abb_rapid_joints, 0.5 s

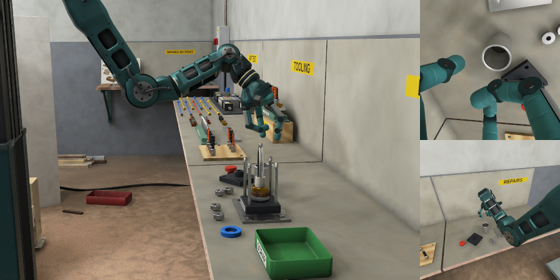R joints -9 24 91 -32 -79 -129, 591 19 171, 19 1 -98, -72 69 -13, 47, tips 0 -42 152, -12 -7 124, -35 20 153. Torso joints 822. Base. Camera 192 -1298 433, 18 96 -20, 98 -18 -1
MoveAbsJ [-8.7,23.9,91.4,-31.8,-78.7,-129.2], vmax, fine, tool0;
g_MoveTo 47.2;
Set_thumb [0.0,-41.6,152.1];
Set_index [-11.7,-6.8,123.6];
Set_middle [-35.2,20.3,152.7];
Set_torso [822.0];
Set_base [0.0,0.0,0.0];

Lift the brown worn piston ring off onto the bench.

MoveAbsJ [0.2,14.3,117.6,-31.8,-80.5,-127.7], vmax, fine, tool0;
g_MoveTo 53.2;
Set_thumb [0.0,-41.1,153.0];
Set_index [-19.5,-11.3,107.4];
Set_middle [-35.1,19.9,152.7];
